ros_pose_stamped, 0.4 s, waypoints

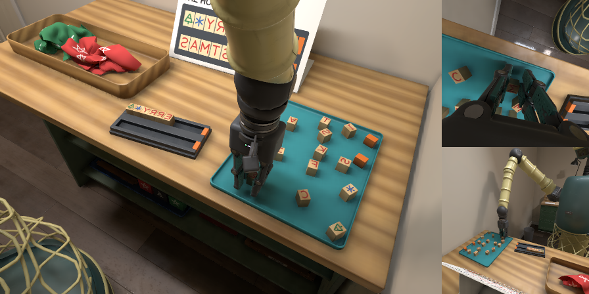R 651 -317 38, -1 0 -100, -47 88 0, 23. Base. Camera 395 -594 523, 38 57 -73, 84 -54 1
pose: {position: {x: 0.6514, y: -0.3165, z: 0.0382}, orientation: {x: 0.241, y: -0.970, z: 0.000, w: 0.003}}
gripper: {position: 0.0231}
base: {forward: 0.0000, left: 0.0000, turn_left: 0.000}

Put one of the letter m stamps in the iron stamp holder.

pose: {position: {x: 0.6509, y: -0.3164, z: 0.0414}, orientation: {x: 0.241, y: -0.971, z: 0.000, w: 0.003}}
gripper: {position: 0.0172}
base: {forward: 0.0001, left: 0.0000, turn_left: 0.000}
